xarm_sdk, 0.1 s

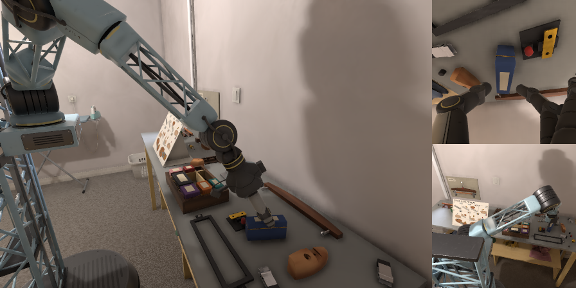R 635 -633 87, 45 -22 -87, 44 90 0, 51, tips 0 -38 176, 30 124 157, 0 36 178, -30 123 158. Camera 251 -1014 463, 48 83 -30, 86 -51 -2
arm.set_servo_cartesian([635.2, -633.4, 87.0, -180.0, 29.8, 153.9])
arm.set_gripper_position(284)
arm.move_thumb(0.0, -38.3, 175.6)
arm.move_index(30.3, 124.3, 157.1)
arm.move_middle(0.0, 35.9, 177.8)
arm.move_ring(-30.3, 123.4, 158.3)

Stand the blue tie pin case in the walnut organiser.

arm.set_servo_cartesian([634.3, -633.3, 70.7, -179.9, 29.8, 153.8])
arm.set_gripper_position(246)
arm.move_thumb(0.0, -34.3, 175.5)
arm.move_index(30.3, 124.3, 157.0)
arm.move_middle(0.0, 30.9, 177.8)
arm.move_ring(-30.3, 125.3, 157.0)
